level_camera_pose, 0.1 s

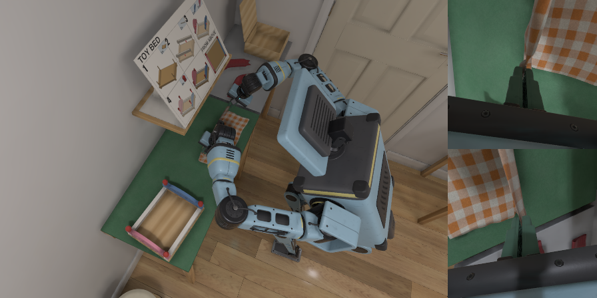R 103 1101 899, -37 92 16, -84 -40 36, 2. L -18 1097 625, -36 92 16, 84 40 -36, 3. Base. Camera 1965, 5 86 50, 100 -6 0
R526775475463592516416460536002 L496774406464592516584540464003 B500500500

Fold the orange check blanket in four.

R531778472463592516416460536001 L502777403463592516584540464004
